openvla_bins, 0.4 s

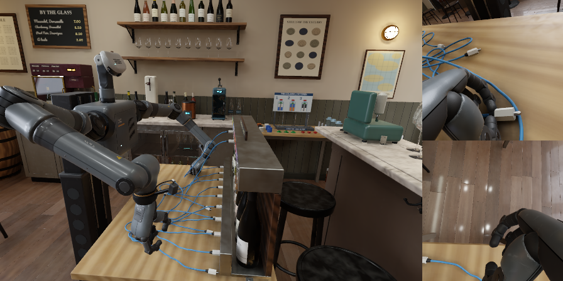R -144 283 654, 36 64 68, -47 75 -46, 11, tips 17 27 107, 26 66 109, 6 43 75, -13 41 67. L -106 228 1489, -11 87 49, 68 -29 68, 0, tips 16 -36 107, 25 -54 108, 6 -44 65, -13 -41 58. Base. Camera 636, 2 -96 -28

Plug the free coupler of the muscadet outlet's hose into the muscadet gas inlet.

128 128 128 128 128 128 31 128 128 128 128 128 128 128 128 128 128 128 128 125 116 124 129 130 128 0 128 127 128 128 129 128 128 127 127 128 126 127 128 128 128
